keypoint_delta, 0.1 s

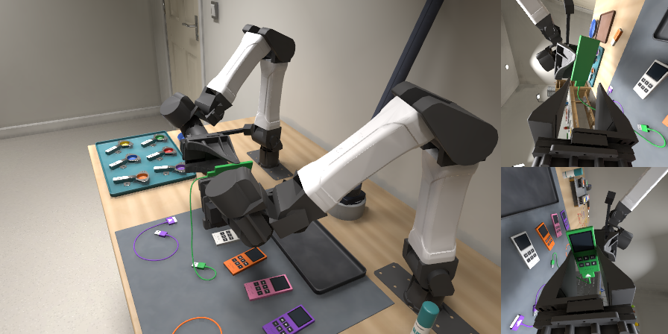R -26 397 672, 43 19 -88, 15 -98 -14, 39. L -20 390 598, -41 20 89, 8 98 -18, 48. Camera 561, 1 51 86, 100 -2 0

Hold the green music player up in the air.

R503502498502466489493484500 L493508500496473511503471497
